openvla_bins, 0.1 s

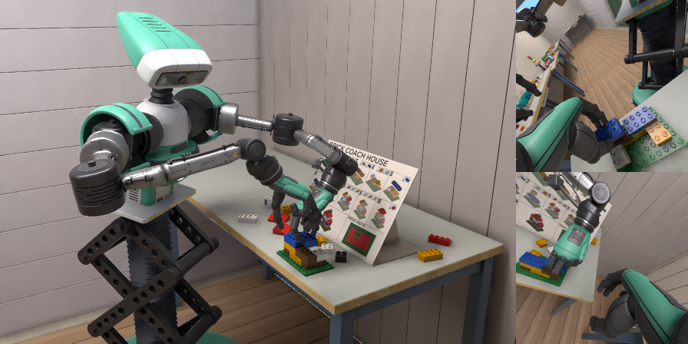R 84 123 1174, 2 95 30, 97 -8 21, 44, tips 15 17 124, 24 77 125, 6 77 125, -10 40 66, -22 39 60. L 134 173 1349, 1 95 30, 89 -15 43, 26, tips 15 -25 124, 23 -66 125, 6 -66 125, -10 -43 56, -22 -42 51. Base. Camera 1426, -1 -96 -30

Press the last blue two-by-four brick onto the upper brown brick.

128 128 128 128 128 128 118 128 128 128 128 128 128 128 128 128 128 128 128 128 128 128 128 132 129 128 128 128 28 128 128 128 128 128 128 128 128 128 128 128 128 128 128 128 128 128 128
